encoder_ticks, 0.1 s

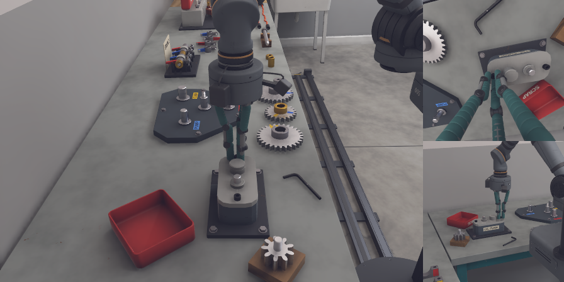R joints 7 -27 32 103 -13 52 -25, 566 110 78, 0 1 -100, -52 86 0, 12. Torso joints 793. Camera 569 751 520, 6 -84 -54, -100 -4 -5
2123,1746,2415,3221,1896,2637,1764,12,793

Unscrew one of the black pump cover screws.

2152,1703,2423,3205,1894,2648,1447,0,793
